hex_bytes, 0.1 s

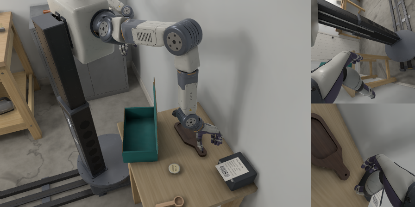R 228 906 660, 16 93 -33, 82 6 57, 57, tips 15 11 124, 21 83 126, 4 83 125, -13 83 121, -27 86 109. L -167 849 1352, 39 88 -25, 59 -3 81, 96, tips 15 12 123, 21 -106 124, 4 -106 125, -13 -107 122, -28 -104 102. Base. Camera 989, 0 70 71, 100 0 0

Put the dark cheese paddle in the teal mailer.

88B8018337BA87584D685800800800800800800800800800800800800800800800800800800800800800000800800800800800800800800800800800800800800800800800800
